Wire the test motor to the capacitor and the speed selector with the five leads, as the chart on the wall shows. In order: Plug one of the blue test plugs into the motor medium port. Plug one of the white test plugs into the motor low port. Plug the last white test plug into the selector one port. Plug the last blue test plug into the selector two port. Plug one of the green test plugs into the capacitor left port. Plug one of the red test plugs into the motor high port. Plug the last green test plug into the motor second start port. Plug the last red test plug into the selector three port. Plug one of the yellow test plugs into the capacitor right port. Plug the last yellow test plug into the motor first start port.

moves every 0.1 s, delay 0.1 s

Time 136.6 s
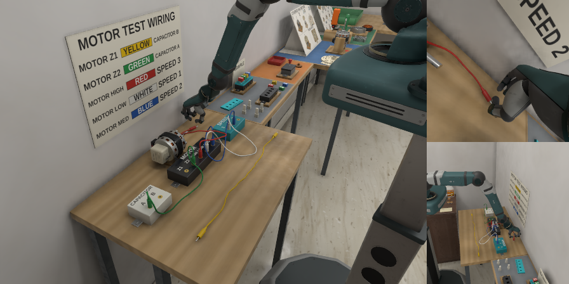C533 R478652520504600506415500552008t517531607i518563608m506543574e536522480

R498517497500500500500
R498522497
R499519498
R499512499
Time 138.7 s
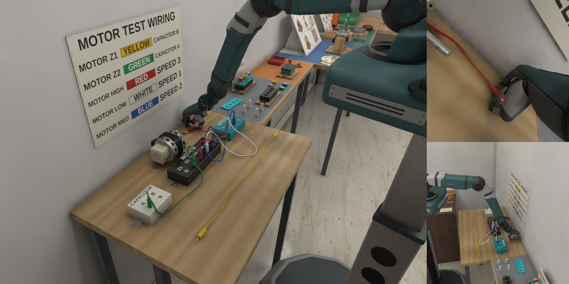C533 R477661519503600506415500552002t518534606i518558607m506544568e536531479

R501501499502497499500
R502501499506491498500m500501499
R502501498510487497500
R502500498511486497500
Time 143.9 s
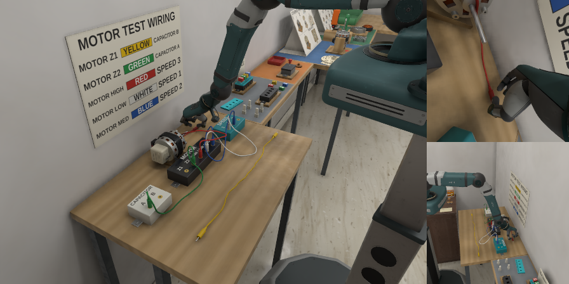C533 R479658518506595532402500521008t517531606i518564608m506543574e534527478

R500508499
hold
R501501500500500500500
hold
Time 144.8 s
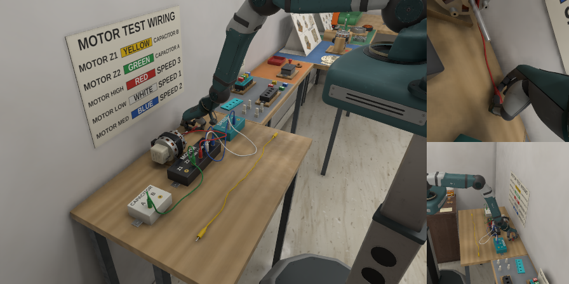C533 R479660517507595530402500522002t517535607i518561608m506543574e534529477

Rt500498499i500499499
Rt501501497i501497498m500500498
Rt501505496i501495497m500500497
R500501500m500500497
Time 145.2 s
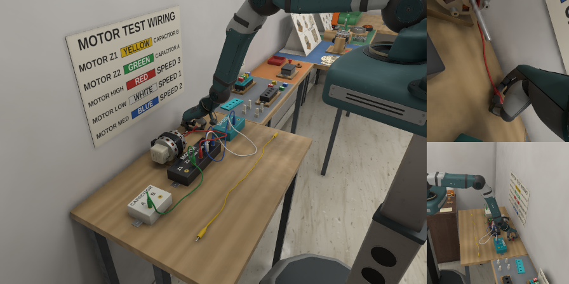C533 R479660517507595530402500522001t518535605i519558606m506543572e534529477

Rt501506499i501495499m500500497
Rt500503499i500497500m500500497
Rt500504499m500500497
Rt501505498i501496499m500500497
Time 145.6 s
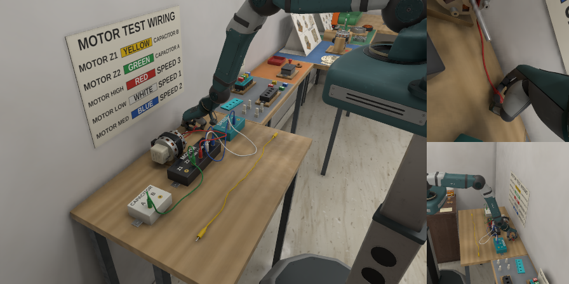C533 R479660517507595530402500522001t518535606i519557607m506544568e534529477

Rt501506497i501495498m500500497
R501497500t501509495i501492496m500500497
R501491500t501511494i501491495m500500497
R500481501t501511495i502491496
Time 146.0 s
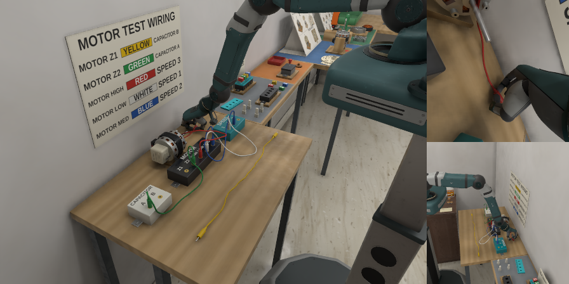C533 R479659517507595530402500522000t518535605i519557607m507544565e534527477

R500471501500501501500t501507497i501494498m500501498
R503465500498505505500t501505498i501495499
R506461501496512510500i500495498
R509462502494517515500t501506497i501494497
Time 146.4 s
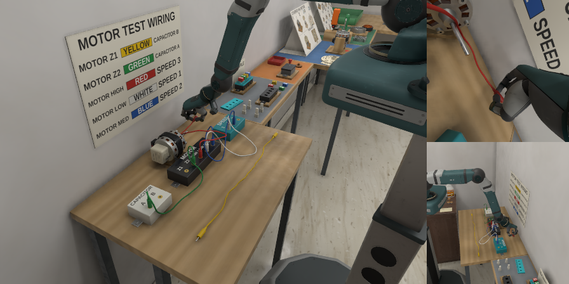C533 R480645517502596527405493530000t518535606i519557608m506545563e536514478

R512467502493519518500t501508496i501493496
R514474502492520520500t501509495i501492495
R515479502491520521500t502511495i502491495
R517483503491519522500t502512494i502490494
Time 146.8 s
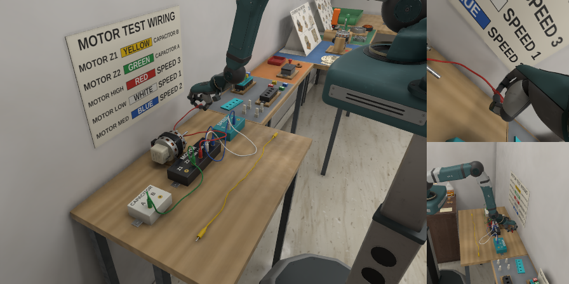C533 R485632517480596518423474558000t518536606i518557607m507545563e539504479

R520487503492518522500i502489494
R523490503492518523500
R525494503491517523500
R527497503491517523500
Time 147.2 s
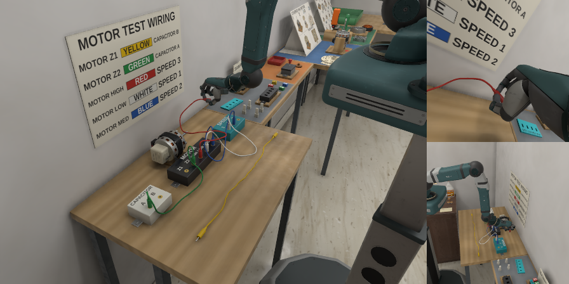C533 R493627519453587514452462579000t518536606i518557607m507545563e542505483

R529500503491516524500
R529502503492515525500
R529503503492514526500
R530504503492513526500
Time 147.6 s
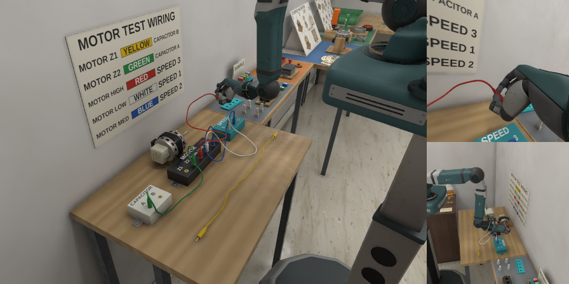C533 R504626520429568517485462591000t518536606i519557608m507545563e545515489

R530506503492512526500
R529508503492511527500
R527511503492510528500
R524517503493508527500
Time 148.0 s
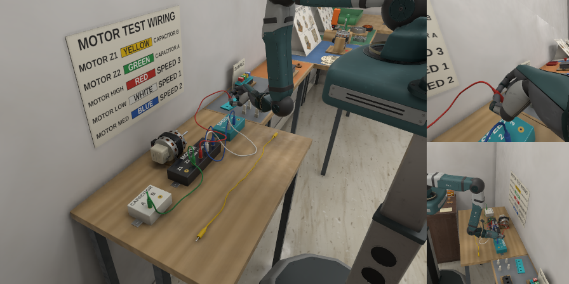C533 R515628521411538523514474596000t518536606i519557607m507545563e550531494

R521524503494506524500t501510495i502491495
R516526502496504518500t501506497i501494497m500501499
R509523501498502509500t501504498i501496498
R504516500500501503500t501505497i501495497
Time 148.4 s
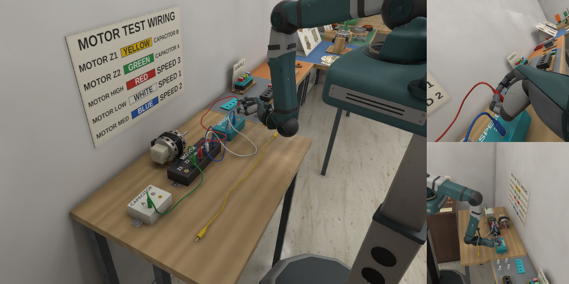C533 R521637522405516527525486596000t518536606i519557608m506545562e554549494

R501508500t501507497i501494497
Rt501505498i501496498
hold
hold
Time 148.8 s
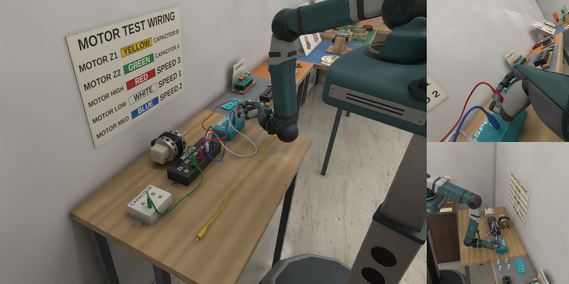C533 R521639522405515527525486596001t518535606i519557608m506546562e555551493

R500502501495500501500
R500504502492500503500
R500504501494500502500
R500504500
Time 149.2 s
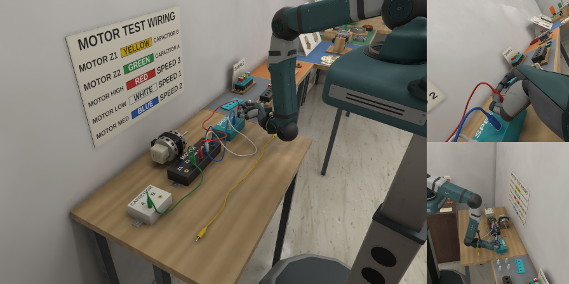C533 R521640522405515527526493596001t518535606i519557608m506546562e555550494

R500504500499500500500
R500504500
R500504500
R500504500
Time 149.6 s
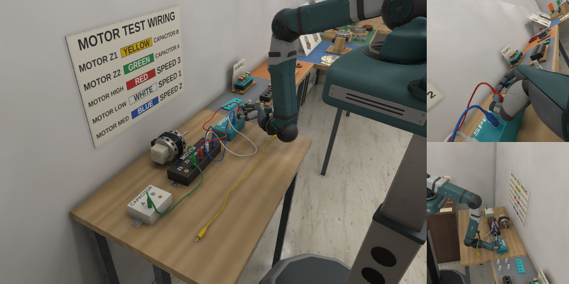C533 R521642522405515526526494596001t518535606i519557608m506546562e555552493

Rt501506497i500495497m500500501
Rt500507497i500493496
Rt500508496i501492495
Rt501509496i502491495
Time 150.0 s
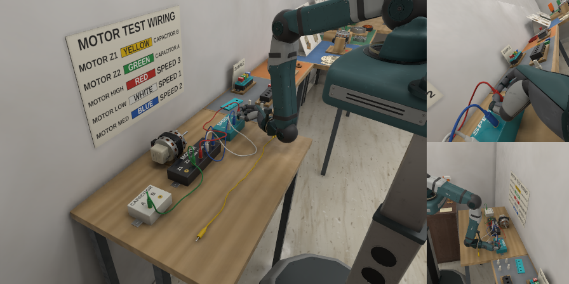C533 R521642523405515526526494596001t519536606i518557608m506546563e555552493

Rt500511494i502489493
R500498500t500512494
R500496500i502488493
R500494500t500510495i502490494
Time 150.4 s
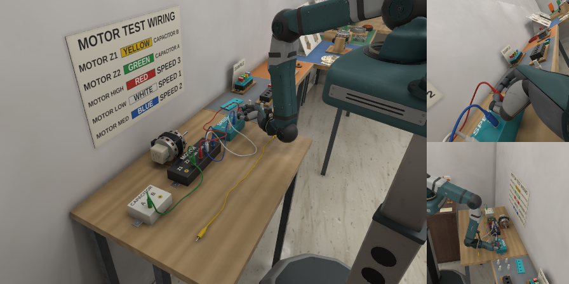C533 R521642522405515526526494596000t518536606i519557608m506546563e555551493

R500494500t500506497i501493496m500500499
Rt501504498i499494497
hold
hold
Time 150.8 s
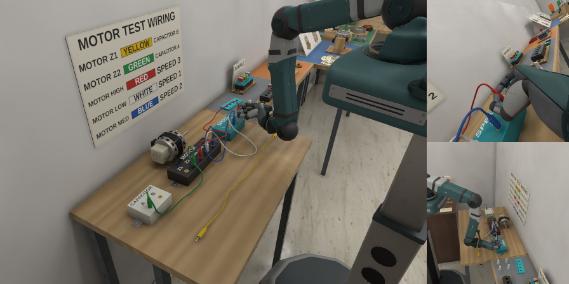C533 R521640523405515526526494596001t518536606i518557608m506546562e554550494

hold
R501501499497500504500
R501501499494501507500
R500502500495500505500
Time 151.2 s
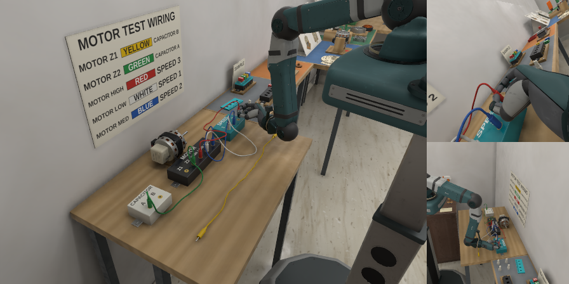C533 R521640522404511526526500596001t518536606i518557608m506546562e554550493

R500503500
R500504500500500500500
R500504500
R500504500
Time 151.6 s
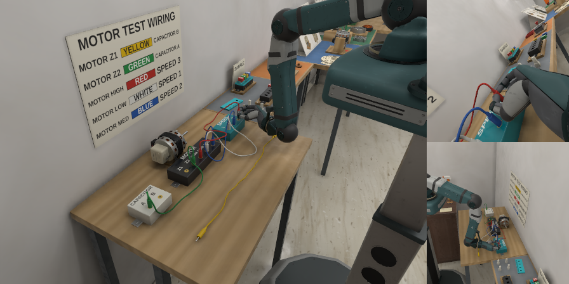C533 R521642522404510526526502596001t518536606i518557608m506546562e555552493

R500503500
R500502500
hold
hold
hold
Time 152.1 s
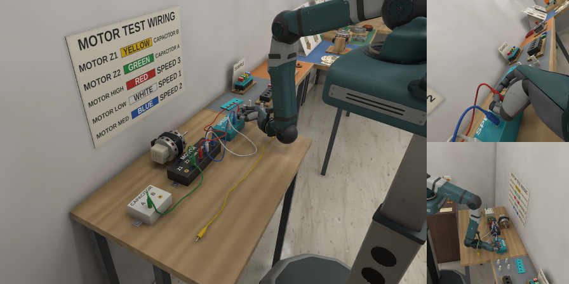C533 R521643522404510526526502596001t518536606i518557608m506546562e555553493

R501501500499500497500
R501501500498500493500
R500501500498499491500t500506498i501493496m500500501
R500500500498499491500t500508497i502492495
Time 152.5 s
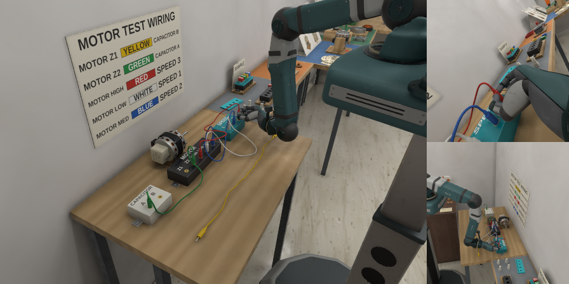C533 R521643522405519526526501597001t518536606i518557608m506546562e554549494

R500501499498499492500t500506498i502493496
R500501499498499493500t500505498i501494496
R500500500499499495500t500506498
Rt500507497i501492495
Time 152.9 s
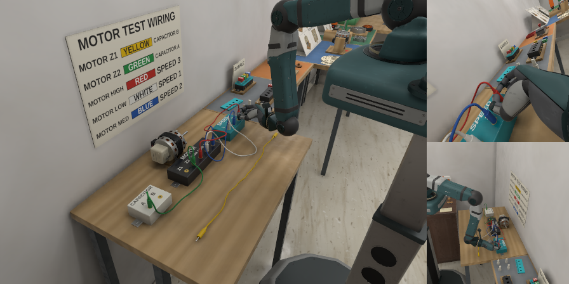C533 R521643522407529524525501597001t518536606i518557608m506546563e554544495

R501501500t500508496i502491494
Rt500510495i502490493
Rt501513494i503487492
R500501499t502516491i504484489
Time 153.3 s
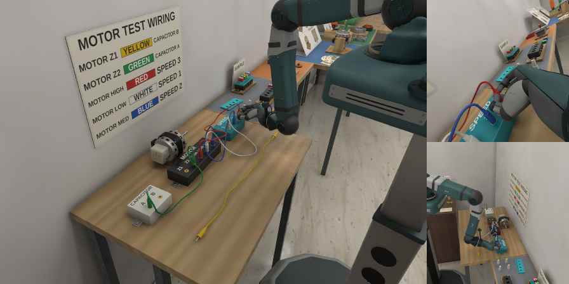C533 R522643522407529524525500597001t518536606i518557608m506546563e554544495

R500502499t502517491
R500503499i504483489
R501504499
R501504499
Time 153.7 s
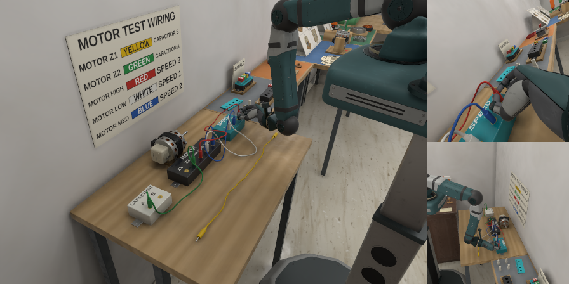C533 R522644522407529524525500597000t518536606i518558608m506546563e554545495

R501504499
R501505498499500500500
R501505498
R500505499
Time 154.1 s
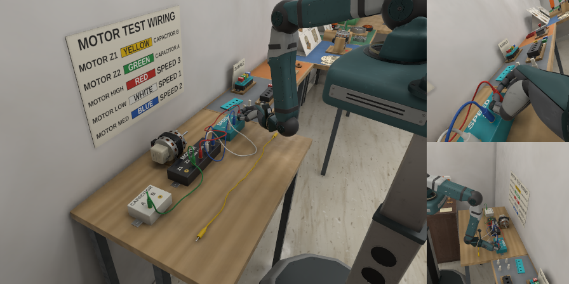C533 R522645522407529524525501597000t519537606i518558608m506546563e554546495

R500506499
R501506498
R501506498
R501507499
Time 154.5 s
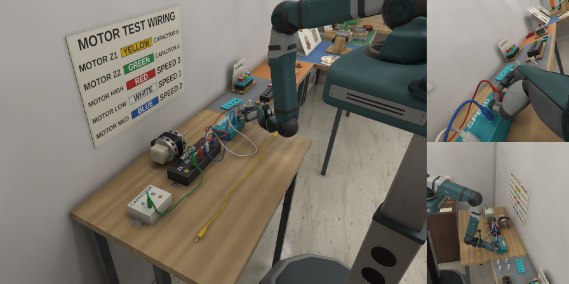C533 R522646522407529524525501597000t520537606i518558608m506546563e554547494

R501507499t499515491i504482487
hold
hold
R501502499t499508496i502490494
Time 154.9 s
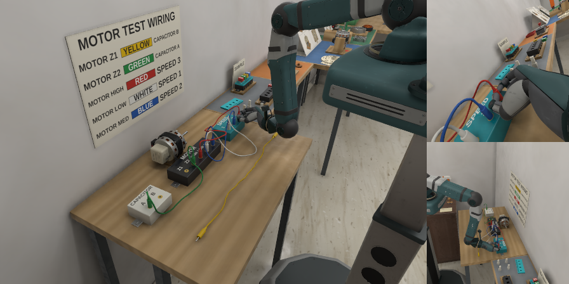C533 R522647522407529524525501597000t520537606i519558608m506546563e554547494

R501501500t499500500i499500500
R501500500t500498500i499502500
Rt500496502i499504500
Rt500496500i499504499
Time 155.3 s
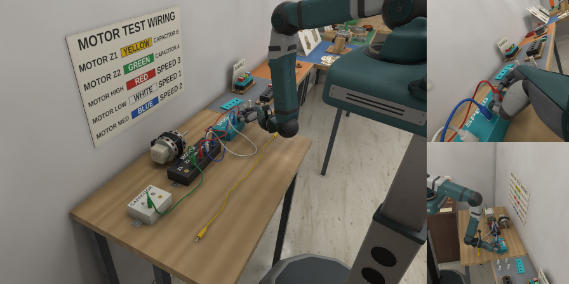C533 R522647522407530524525501597003t520535607i518560609m506546563e554547494

Rt500496500i500503500
Rt500498499i500503500m500499503
Rt499499500m500499506
R501499500t498499500
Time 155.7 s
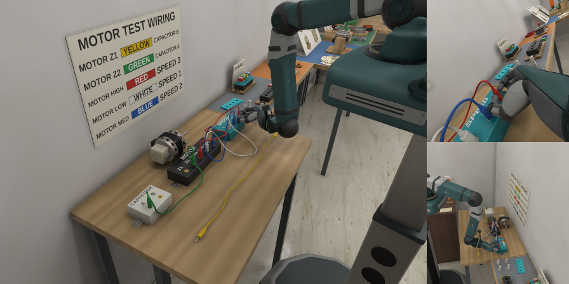C533 R522647522407529524525501597007t520532606i518564608m506545566e554547494

R506494498500501500500m500500506
R512486497500502500500m500499505
R515476496501502499500t499499500m500499505
R515471495502501496500
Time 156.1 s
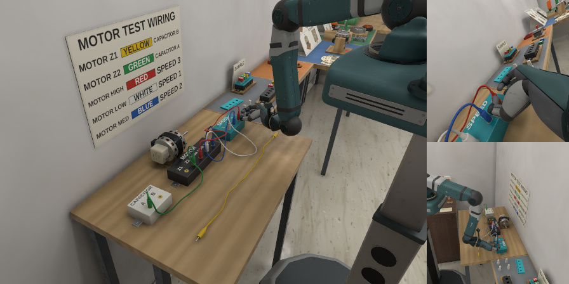C533 R526641521408530526527501596008t518531606i518564608m506544573e555542496

R515477494505499487500
R516487493508496479500i500499499
R516496493509495475500
R515502493508493474500
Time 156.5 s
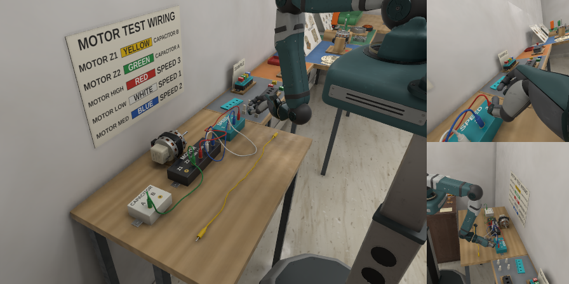C533 R534635518418551527521484596008t518530606i518564608m506543574e557531499

R513505492508492473500
R513505493508491474500
R513506493507491474500
R513505493507490475500
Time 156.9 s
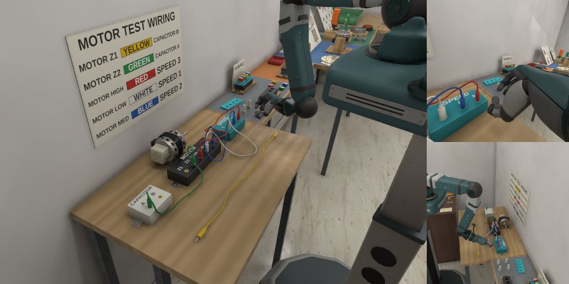C533 R541638515440576525499468595008t518530606i518563607m506543574e559526501

R512506493507489475500
R512506494506488475500
R512507494506487475500
R512507493506486475500
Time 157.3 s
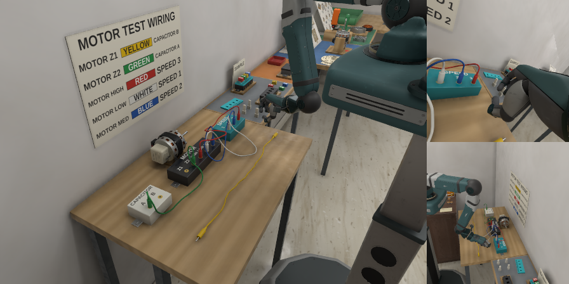C533 R547642512467591526470464588008t518530606i518563607m506543574e560522501

R511508494506485476500
R510509494505485477500
R510509494505484477500
R510509494505483477500
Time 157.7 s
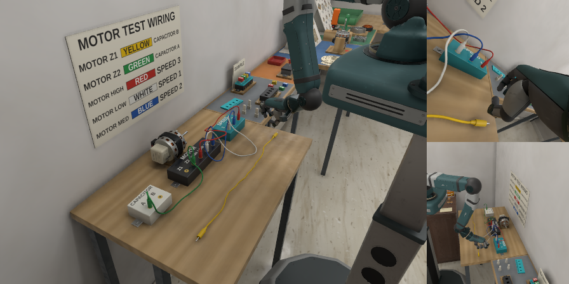C533 R553645510494595530440472575008t518530606i518563607m506543574e561520501

R510510495504483478500
R510511495504483478500
R510511495504482479500
R510510494504482480500
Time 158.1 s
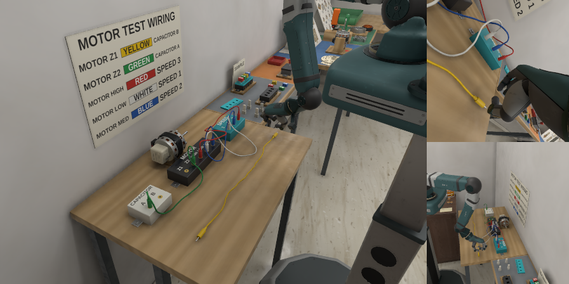C533 R557649508513592537419489557008t518530606i518563607m506543574e560520501

R506506496502489488500
R502502499500496496500
hold
R500499500500500500500
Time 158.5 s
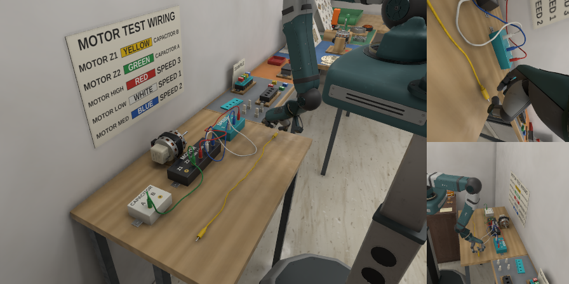C533 R560651507521588542411500545008t518530606i518563607m506543574e560520501

R500501499
R499511497500499500500
R497521495
R497522496500499500500
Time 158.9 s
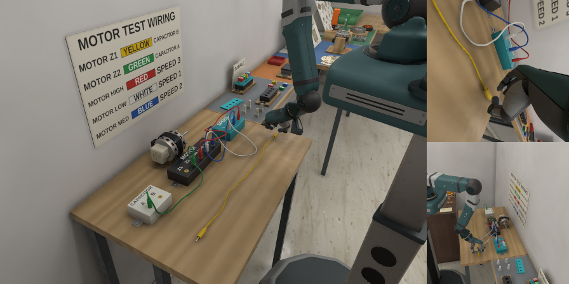C533 R559656506521588542410500544008t518530606i518563607m506543574e559525501

R498516498
R500508499
hold
Ri500500501
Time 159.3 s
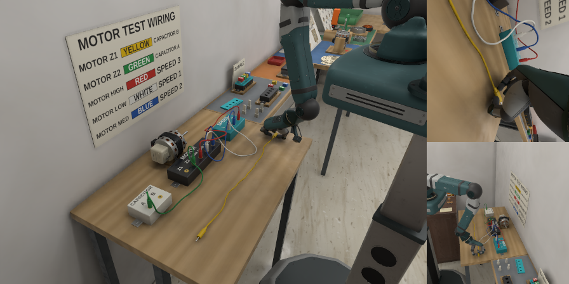C533 R559660506520588543410500544008t517530606i518563607m506543574e559529501

hold
Rt500505501i500496501
Rt500505500
Ri500495500
Ri500495500
hold
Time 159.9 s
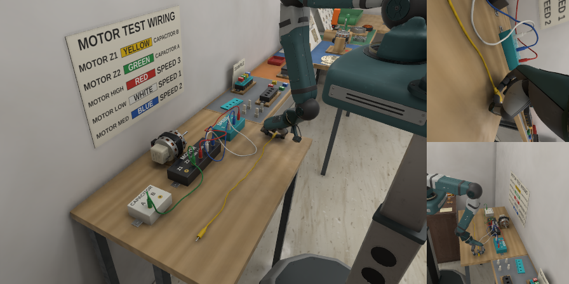C533 R559660506520588543410499544001t517535606i518559607m506543574e559529501

Rt500498500i500499500
Rt501501498i501498498m500500499
Rt501504497i501496497m500500497
Rt501505497i501495498
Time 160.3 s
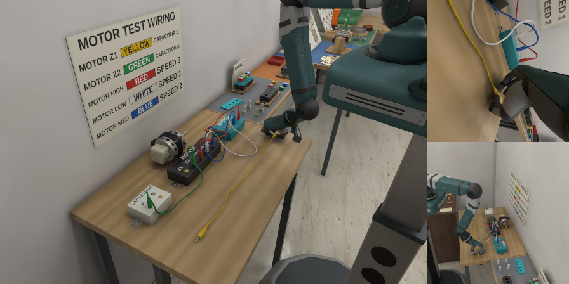C533 R559660506520588542410500544001t518535605i519558606m507543573e559529501

Rt501506498i501494499m500500497
Rm500500497
Ri501494498m500500497
Rt501507497m500500497
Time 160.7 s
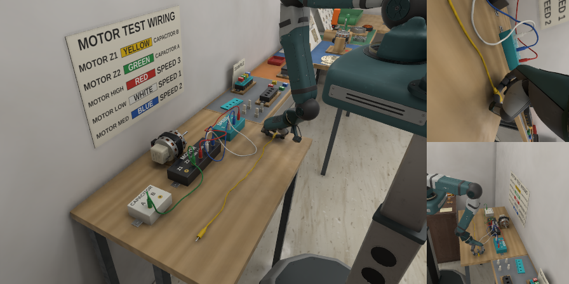C533 R559660506520588543410500544001t518535606i519558607m507543569e559529501

R500500499t501508496i501492496m500500497
R500494499t501512494i502489494m500500497
R499486499500500500500t501510495i502490495m500500497
R495477496500501503500t501507497i501494497m500500497
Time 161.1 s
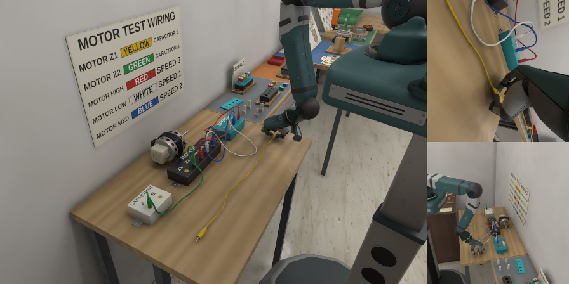C533 R559657505520588542410500544000t518535606i520557607m507544565e558526501

R490472490499502506500t500505498i499495498m500501498
R482470481497503510500t500506497i499494497m500501498
R474472473496503515500t501507496i501493496m500501499
R467478464494501518500t501509496i501492496
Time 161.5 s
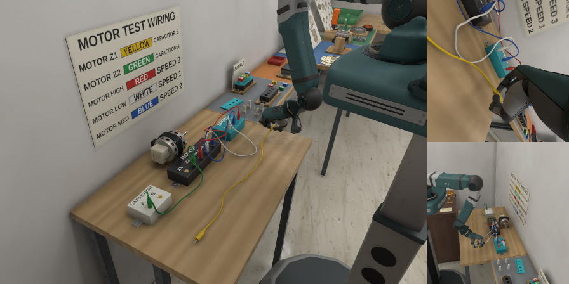C533 R551645498508592538413488547001t518535606i518557608m507545563e552517495

R463485458492500519500t502510495i502491495
R461491455491498520500t501511494i502490494
R460494453489497520500t501512493i502488493
R460496452487496519500
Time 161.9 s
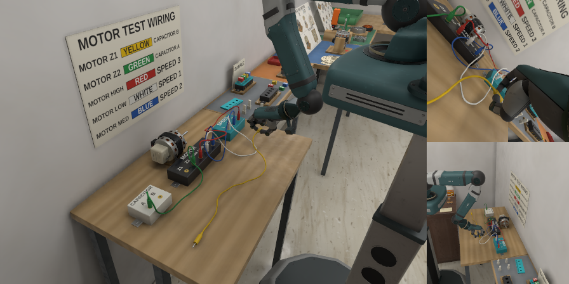C533 R535640479482595525417471549000t518535606i520557608m507545563e537520480

R459496453486496518500t501513493
R459496453485496517500t503512494
R460496453483496516500
R460496453482496516500
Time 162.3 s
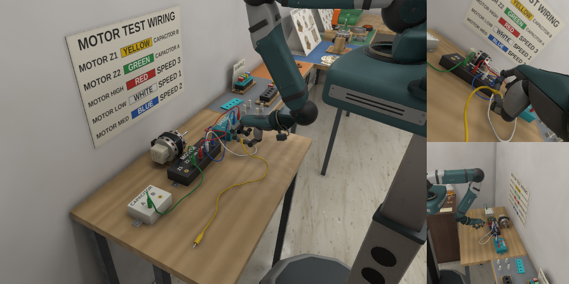C533 R517638458458591502423463552000t516537605i525556608m507545563e525523461

R460496453481496515500
R460496454480496513500
R459497454479496512500t504511494i496488492
R459497454478497511500
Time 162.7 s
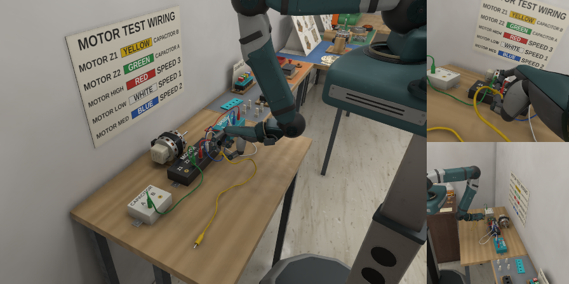C533 R501636440443579478427464558000t516537605i525556608m507545563e521524446

R459497455477497510500
R458497456476498509500
R456497459476498508500t502512494i498488493
R454498466477499507500
